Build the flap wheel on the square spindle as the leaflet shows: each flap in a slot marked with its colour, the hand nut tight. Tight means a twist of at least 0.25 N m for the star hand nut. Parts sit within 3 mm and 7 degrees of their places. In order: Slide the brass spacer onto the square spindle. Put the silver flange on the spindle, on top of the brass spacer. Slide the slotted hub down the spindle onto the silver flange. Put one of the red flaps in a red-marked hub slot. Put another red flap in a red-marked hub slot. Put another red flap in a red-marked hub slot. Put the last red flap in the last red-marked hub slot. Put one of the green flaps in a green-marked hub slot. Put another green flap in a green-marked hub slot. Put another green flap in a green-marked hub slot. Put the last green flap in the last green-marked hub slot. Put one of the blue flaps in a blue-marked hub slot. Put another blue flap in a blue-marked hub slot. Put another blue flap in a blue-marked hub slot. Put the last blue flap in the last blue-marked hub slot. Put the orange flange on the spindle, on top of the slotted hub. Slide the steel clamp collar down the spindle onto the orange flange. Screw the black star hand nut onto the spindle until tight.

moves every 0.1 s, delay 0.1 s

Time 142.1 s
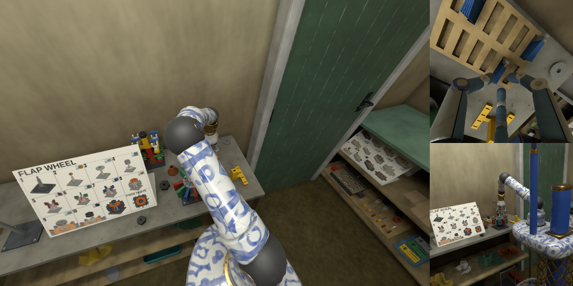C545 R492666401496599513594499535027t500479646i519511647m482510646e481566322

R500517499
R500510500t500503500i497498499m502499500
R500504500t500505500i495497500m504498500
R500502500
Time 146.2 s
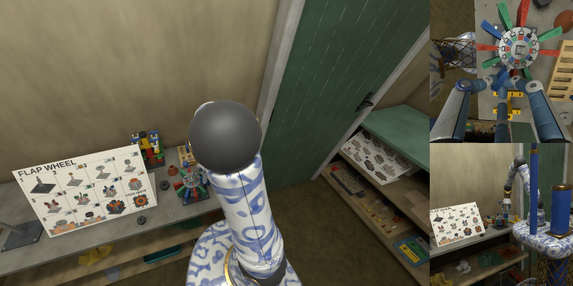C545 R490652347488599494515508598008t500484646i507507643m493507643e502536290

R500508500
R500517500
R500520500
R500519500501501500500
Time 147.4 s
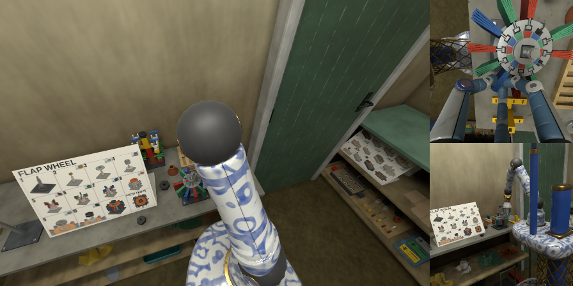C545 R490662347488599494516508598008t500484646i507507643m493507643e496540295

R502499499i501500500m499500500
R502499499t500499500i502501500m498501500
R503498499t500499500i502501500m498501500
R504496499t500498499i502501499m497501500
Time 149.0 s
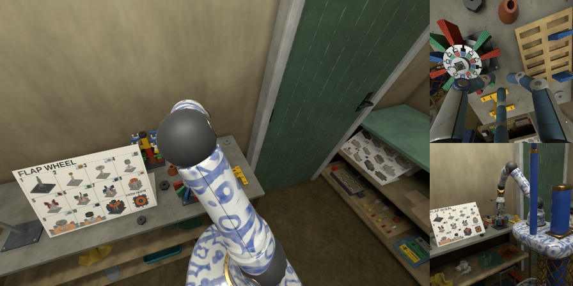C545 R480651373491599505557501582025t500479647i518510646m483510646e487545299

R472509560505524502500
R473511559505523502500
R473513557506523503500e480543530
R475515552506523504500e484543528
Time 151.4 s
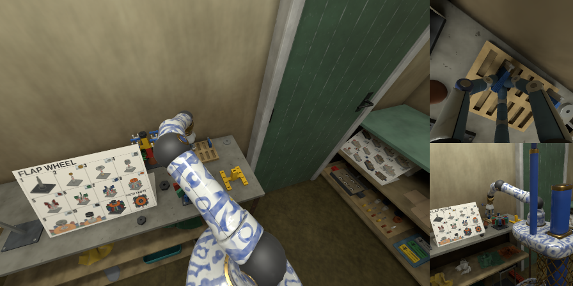C545 R462673412493597521594499535007t500485645i506507643m494507642e470581323

R501490500t500519489i487486489m514487489
R501480500500498499500t500519490i488486490m513487490
R500471500499489497500m512487490
R500466498498478495500t500518490i489486490m511487491
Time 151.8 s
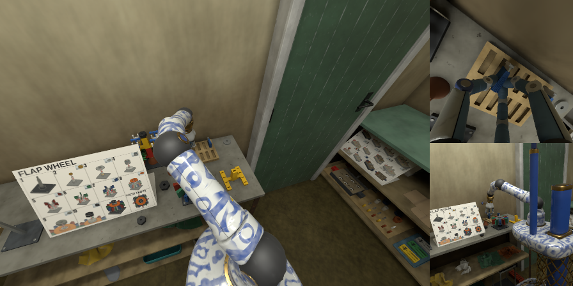C545 R462667412493597521593498538007t500485645i506507643m494507643e471579323

R503468492497465492500i490486491m510487492e510485498
R507472482495455491500t500518491i491486492m508487493e510483496
R510475472494451491500t500517491i486489489m513490490
R512477465494450493500t500516492i486490490
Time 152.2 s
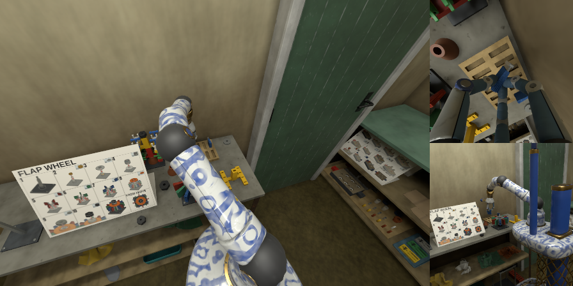C545 R464655407495599513559493580007t500484646i507506643m494506643e475572321

R513481461494450494500t500515492i488490491m511491491
R514483459493450495500t500515493i489490492m510491493
R514485458492449497500t500514493i489491492
R514486458492449499500m509491493
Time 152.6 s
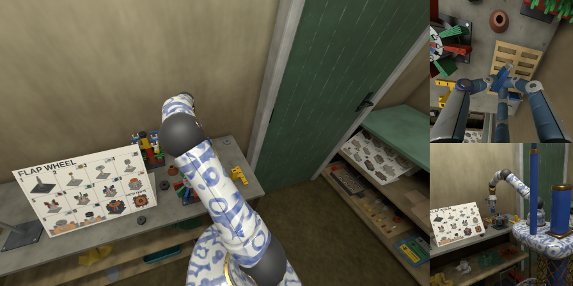C545 R469647390497600501490499599007t500485646i507507643m494507643e481559314

R514488458492450500500i490491492e519478484
R513490459492450501500t500513494i491491493m508492494e517481485
R511494464491449503500
R510500471491451504500i491492494m507492494
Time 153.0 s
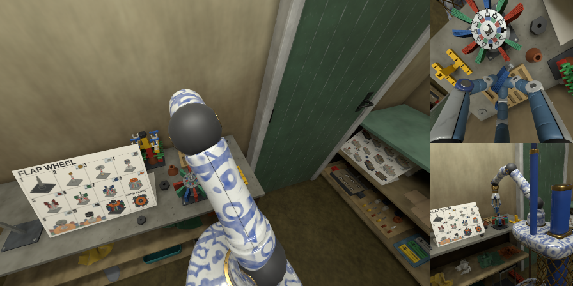C545 R475642373499599489426507567007t500484646i507507643m494507643e490548307

R506509484492459504500t500512494i492492494
R502514494494469503500m506493495
R500514499496483502500t500511495i493493495
R500510499m505493496
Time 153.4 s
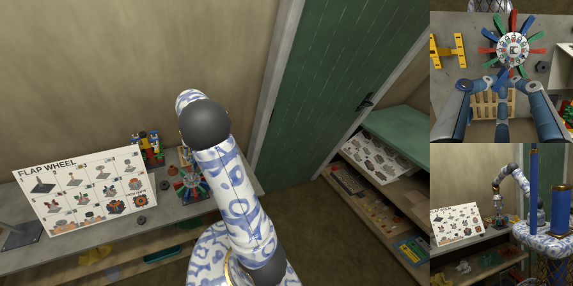C545 R477646367502598480402506518007t500484646i507507643m494507643e494547308

R500506499
Ri494493496
Rt500510495i494494496m505494496
hold
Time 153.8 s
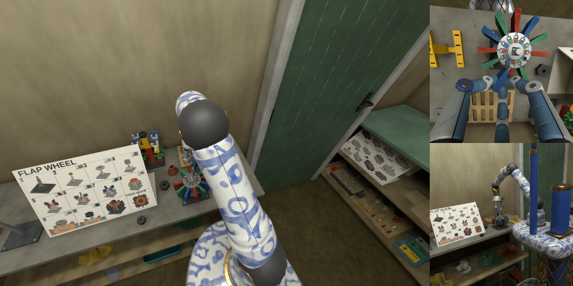C545 R477648367502598479402506517008t500484646i507507644m493507643e493548310

Ri494494496m504494497
hold
hold
R500502501498500499500t500509496i495494496
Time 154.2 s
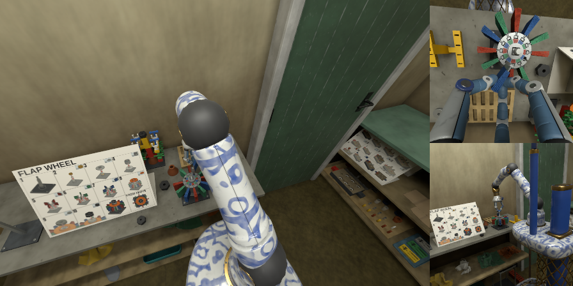C545 R477648367502598479402506517008t500484646i507507644m493507643e493548310

R500505502497500499500
R500506502497500499500m504495497
R500505501
R500505500
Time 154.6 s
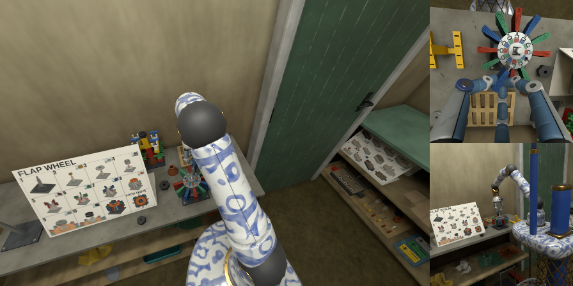C545 R477650367503597475402508516008t500484646i507507644m493507643e492550312

R500507499
R500505499
hold
Ri496495497
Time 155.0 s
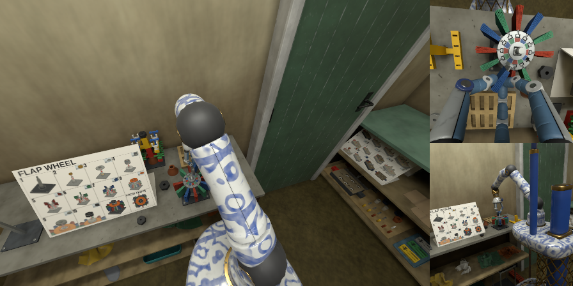C545 R477652367503597475402508516008t500484646i507507644m493507643e492551313

hold
R500501500
R500509500
R500517500500499500500
R500520500
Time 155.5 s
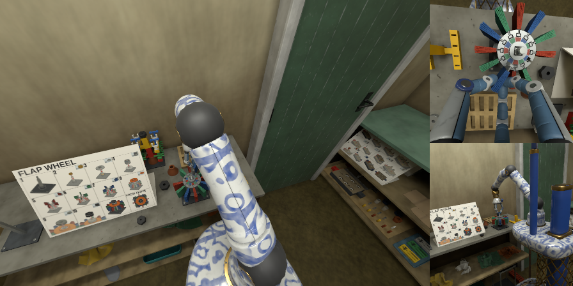C545 R477654367503597475402508516008t500484646i507507644m493507643e491552314

R500519500
R500513500
R500508500
hold
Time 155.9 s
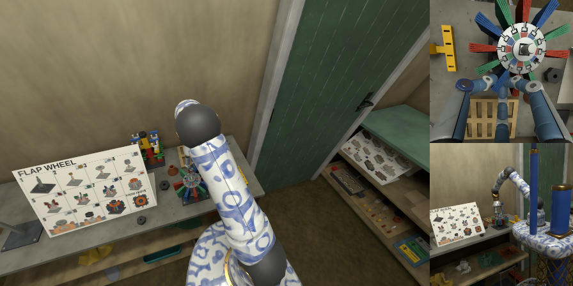C545 R477661367504597475402508516008t500484646i507507644m493507643e490554317

hold
hold
Rt500504498i498497498m502497498
R501500501t500501500i499500500m501500500
R501500502t500499500i501500500m499500500
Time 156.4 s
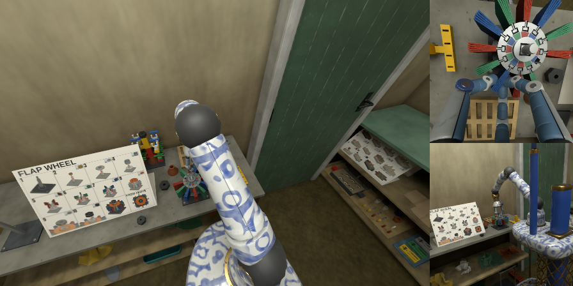C545 R477662367504597475402508516008t500484646i507507644m493507643e490555317

R501499502t500499500i502501500m498501500e497501499
R501497503t500498500i502501500m498501500
R501495503t500498499i503501500m497501500
R502491503t500494499i507503501m492503501
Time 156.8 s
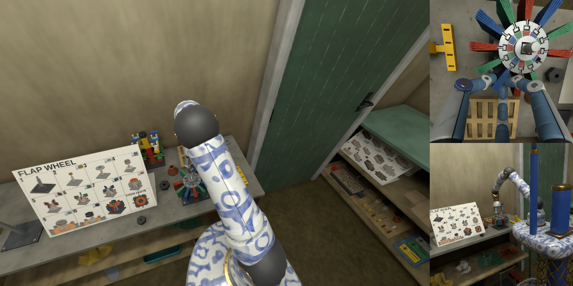C545 R477662368504597475402508516013t500481647i509509644m492508643e489555317

R501488502t500496500i508503502m491503502
R500485501i508502502m492502503
R500483501500501500500t500502501i504500502
R501481502502510498500t500504499i496496499m503497499
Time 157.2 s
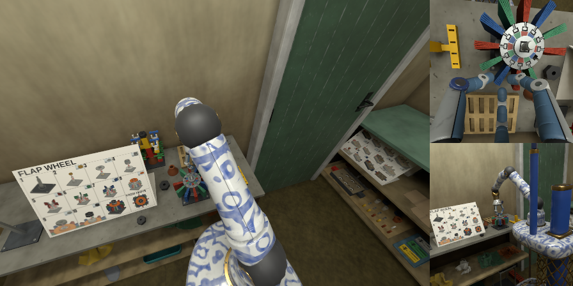C545 R477657369503597476402508516026t500477646i517511646m483511645e490554316

R503481505505522496500t500502500i500499501m500499501
R505487514507536494500
R508494526508545494500m498501501
R512501536509549495500e490511508
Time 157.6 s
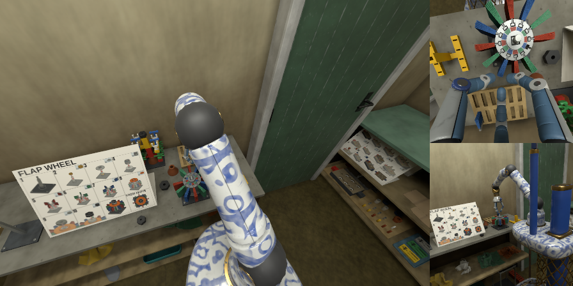C545 R478650372502598481411511545024t500479646i517510647m483510647e491551313

R514504542509550496500i501501500
R514506544509550498500
R515508546509550499500
R515509546509550501500
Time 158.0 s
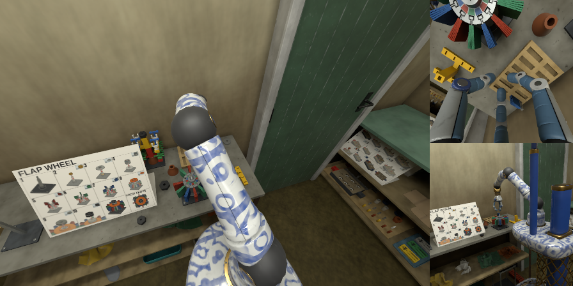C545 R484651389499600493464506593026t500479647i518511647m482510647e487557318

R515509545508551503500
R515510544508551505500e497525521
R515511544508550506500
R513513540508549508500
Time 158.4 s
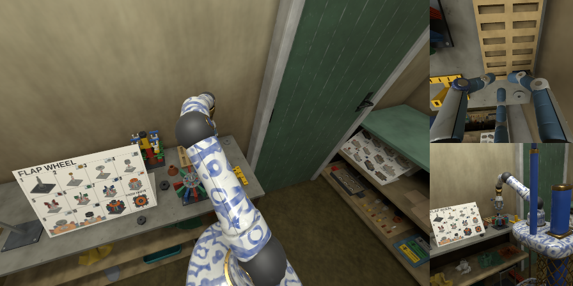C545 R490655408497600506537496593026t500479647i518511647m482511647e486567327

R512515533507548509500
R507518520506541509500
R503519508505531507500
R501515501503517504500
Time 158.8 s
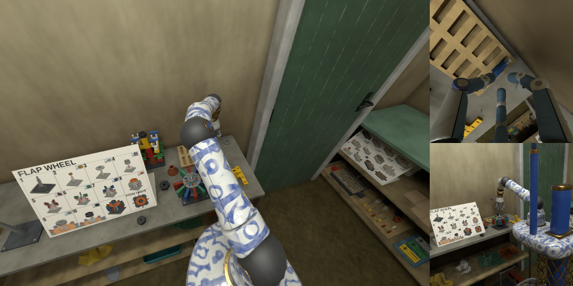C545 R495661422494598518587496549026t500479647i519511647m482511647e486576333

R500510500501506502500
R500506500
R500503500
hold
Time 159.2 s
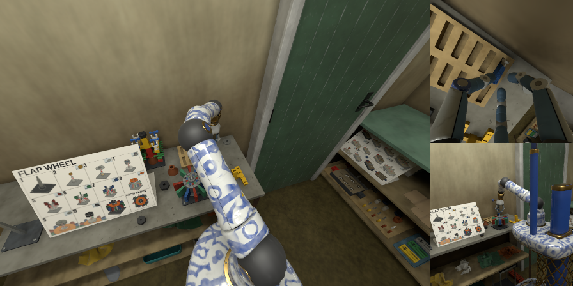C545 R495666422493597521594499535026t500479647i519511647m482511647e485577333

hold
R500510500e496506500
R500519500
R500518500
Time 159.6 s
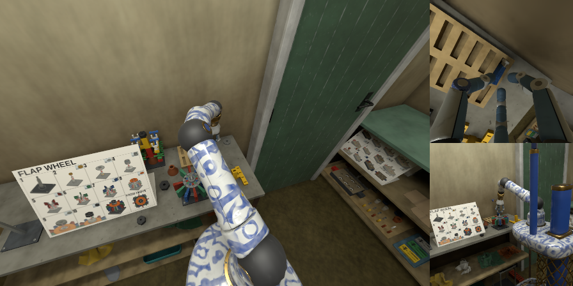C545 R495668422493597522594499535026t500479647i519511647m482511647e485578334

R500510500t500503500i497498500m502499500
R500504499t500505500i495497500m504497500
R500502500t500505500
Rt500504498i494497497m505497497
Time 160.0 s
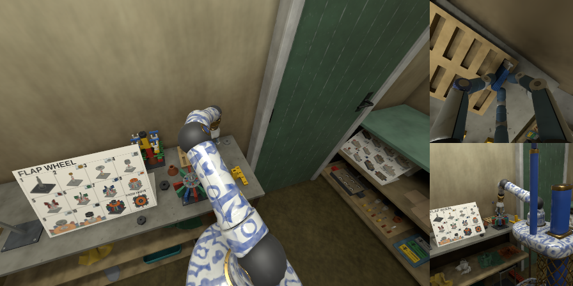C545 R495673422493597521594499535022t500482647i516510647m483510647e484580335

Rt500512494i484491491m516491491
Rt500519489i476486483m524486484
Rt500519489i480486485m520487486
R501498500i487487490m514489490
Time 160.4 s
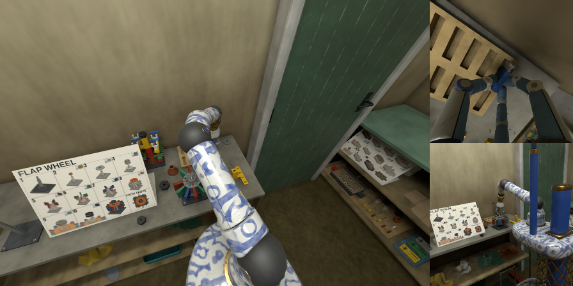C545 R495673422493597521594499535008t500484646i507507644m492507643e484581335

R501490500t500517491i490488492m511489491
R501480500500498499500i491488492
R500470499501488497500i491487492m510488492
R499464499501477493500
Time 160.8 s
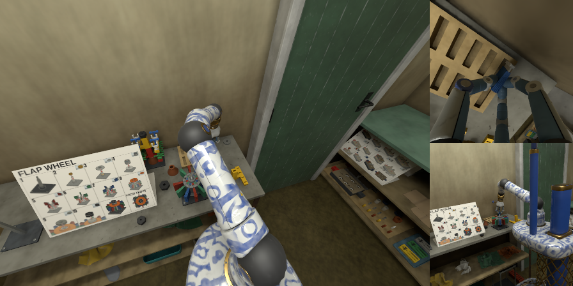C545 R495669422493597522593498536007t500485645i507507643m493507643e485579334

R498463497500465490500t500516491i492487492m509488492
R496466494499455487500i493487493m508488493
R492470485499451486500e499481486
R486475475499450487500t500516492i487490490m513490490e495477478
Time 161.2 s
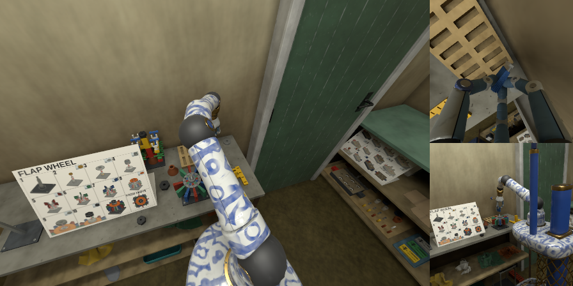C545 R494655421496598519565488575007t500484645i507506643m493506643e487571331

R481481467498450487500e494475473
R480486464497450487500e496475472
R479489462496449488500e498476472
R479491461496449488500e500478473
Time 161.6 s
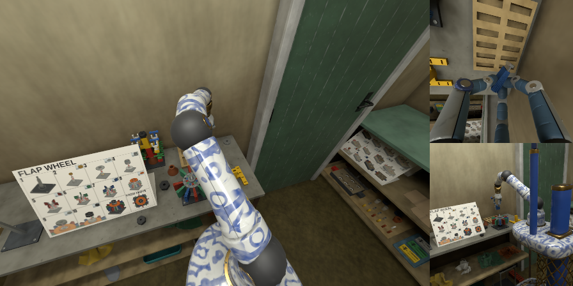C545 R487646409502599517496484599007t500484645i507507643m493507643e485561320

R479493460495449489500e501480474
R478494461494450489500
R478496461493450489500
R478497461493450490500
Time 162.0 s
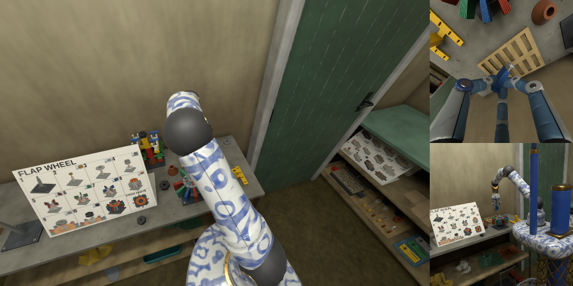C545 R479643393506599513428495569007t500484645i506507643m493507643e486551309

R479497460492450490500
R479497460492449491500
R478498461491449491500
R479498462490450492500
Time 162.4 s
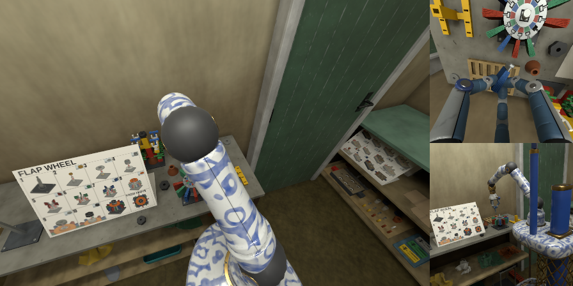C545 R470641376512599510401512502007t500484645i506507643m493507643e489545301

R479498462490450492500e501495488
R480500463489450493500e500496489
R482503467488450493500e499498494
R486506475488452494500
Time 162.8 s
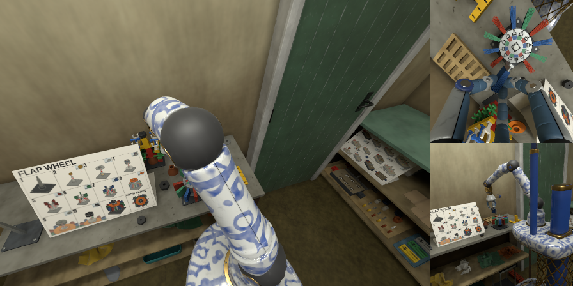C545 R461641360517598506427517433007t500484645i506507643m493507643e490543295

R492511486490460495500
R497515495492470497500
R500514499495483499500
R501509500
